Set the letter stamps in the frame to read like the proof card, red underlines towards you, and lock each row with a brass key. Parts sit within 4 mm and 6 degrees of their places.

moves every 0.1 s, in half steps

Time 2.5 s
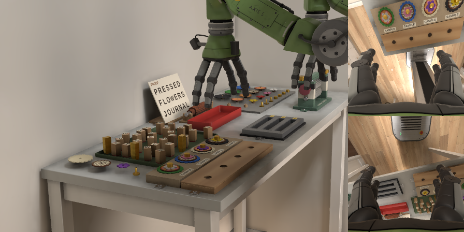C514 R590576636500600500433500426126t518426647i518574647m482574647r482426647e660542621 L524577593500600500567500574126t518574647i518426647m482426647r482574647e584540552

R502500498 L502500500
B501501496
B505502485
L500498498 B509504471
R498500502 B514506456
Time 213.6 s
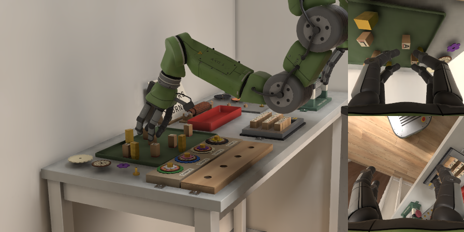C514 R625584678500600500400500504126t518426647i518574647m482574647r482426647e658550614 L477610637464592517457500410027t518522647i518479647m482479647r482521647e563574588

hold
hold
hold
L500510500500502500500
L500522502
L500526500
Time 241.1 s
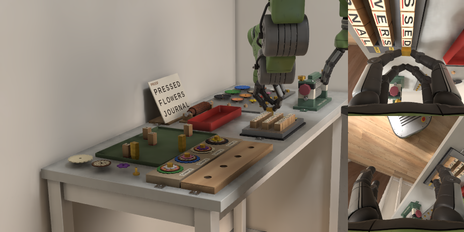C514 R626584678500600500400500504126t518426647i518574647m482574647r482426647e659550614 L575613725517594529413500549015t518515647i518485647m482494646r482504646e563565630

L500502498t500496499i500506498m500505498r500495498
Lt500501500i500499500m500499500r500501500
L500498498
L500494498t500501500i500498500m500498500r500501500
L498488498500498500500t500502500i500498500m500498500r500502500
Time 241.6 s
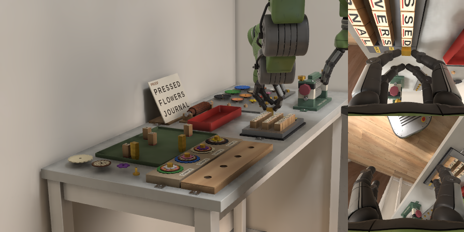C514 R626584678500600500400500504126t518426647i518574647m482574647r482426647e659550614 L575612725517594529413500549020t518517647i518482647m482491646r482507646e563565630

L496482496500496500500t500505500i500495500m500493500r500507500
L491480489500492500500t500506499i500495500m500489500r500513500
L474476477502482500500t500503499i500497499m500490500
L454476461500468500500t500499500i500500499e492516463
L430482442500450500500i500501500r500504500e488522444
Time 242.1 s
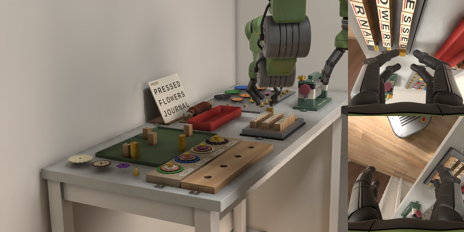C514 R626584678500600500400500504126t518426647i518574647m482574647r482426647e659550614 L568607719511594532405500532028t518522647i518478646m482480646r482519646e562566626

L412492428500436500500e488522430
L399498418500426500500m500499501e488520426
L393500411498422500500
L392502407498420500500
L392500407500420502500
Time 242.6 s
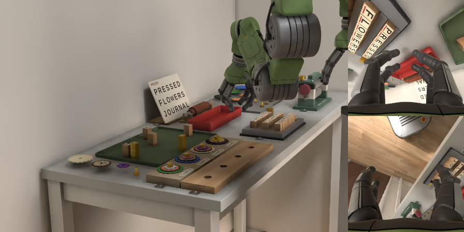C514 R625584678500600500400500504126t518426647i518574647m482574647r482426647e659550614 L540606697489594532406501465026t518521647i518479647m482479647r482521646e559571607

L392500407500420502500
L392500405498420502500
L392500403498420500500
L392500403498420502500
L394500404498420502500
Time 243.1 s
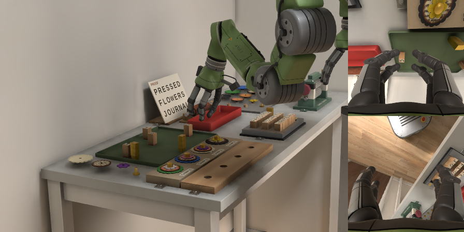C514 R625584678500600500400500504126t518426647i518574647m482574647r482426647e659550614 L511606673471594517452501412026t518521647i518479647m482479647r482521646e559571596

L394500402498420502500
L396500402500420502500e488498503
L398500402500418502500e481498510
L398500402498418502500e472496517
L400498404498420502500
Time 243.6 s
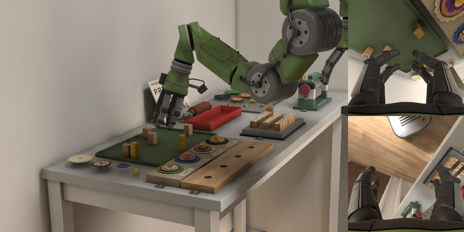C514 R625584678500600500400500504126t518426647i518574647m482574647r482426647e659550614 L484607647468594493522501403026t518521647i518479647m482479647r482521646e555570597

L404502407498424502500
L411500412498430502500
L430500428500442502500
L448500446500456502500
L468500466500472502500
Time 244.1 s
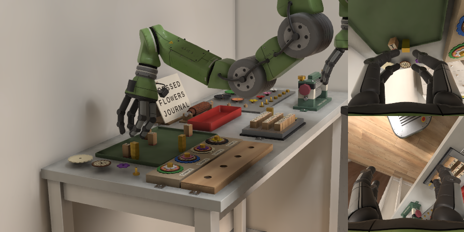C514 R625584678500600500400500504126t518426647i518574647m482574647r482426647e659550614 L465607628475594477568500427026t518521647i518479647m482479647r482521646e544566601

L486498482500486500500
L497498494
hold
hold
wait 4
L504498500
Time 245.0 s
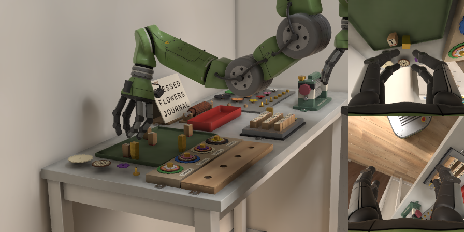C514 R625584678500600500400500504126t518426647i518574647m482574647r482426647e659550614 L464607627476594477571500429026t518521647i518479647m482479647r482521646e542566601

hold
hold
hold
L500510498
L500522498
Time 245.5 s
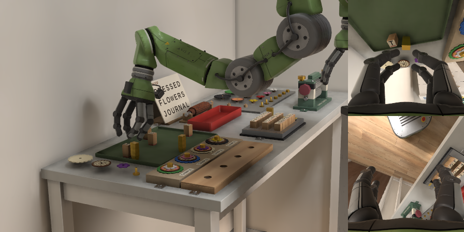C514 R625584678500600500400500504126t518426647i518574647m482574647r482426647e659550614 L464609627476594477571500429026t518521647i518479647m482479647r482521646e542566601

L502526500
L502522500t500497500i500503500m500504500r500498501
L502514500t500494500i500505500m500506500r500496501
L502508498i500505500m500506500r500495500
Lt500494500i500505500m500506500r500494500
